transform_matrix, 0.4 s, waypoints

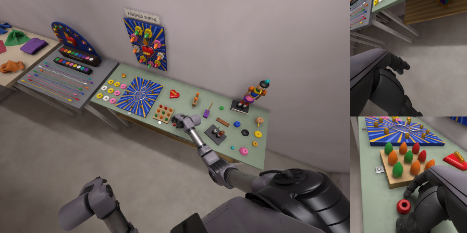R 500 -180 14, -4 37 -93, 100 0 -5, 25, tips 15 19 124, 23 74 125, 5 43 74, -11 40 66, -27 38 59. L 276 329 225, -34 28 -90, -93 1 36, 96, tips 15 12 123, 26 -105 124, 5 -106 125, -16 -106 122, -40 -102 103. Base. Head -28 66. Camera 213 -28 887, 36 -19 -91, -47 -88 0
right matrix: 0.021 0.999 -0.041 0.500 0.930 -0.005 0.368 -0.180 0.367 -0.046 -0.929 0.014; gripper: 0.025; thumb: 0.015 0.019 0.124; index: 0.023 0.074 0.125; middle: 0.005 0.043 0.074; ring: -0.011 0.040 0.066; little: -0.027 0.038 0.059
left matrix: -0.112 -0.932 -0.343 0.276 -0.961 0.014 0.276 0.329 -0.252 0.361 -0.898 0.225; gripper: 0.096; thumb: 0.015 0.012 0.123; index: 0.026 -0.105 0.124; middle: 0.005 -0.106 0.125; ring: -0.016 -0.106 0.122; little: -0.040 -0.102 0.103
base: 0.000 0.000 0.000
head: -0.487 1.150

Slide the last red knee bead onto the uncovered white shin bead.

right matrix: 0.021 0.999 -0.041 0.500 0.930 -0.005 0.368 -0.180 0.368 -0.046 -0.929 0.014; gripper: 0.018; thumb: 0.015 0.024 0.124; index: 0.023 0.069 0.125; middle: 0.005 0.044 0.073
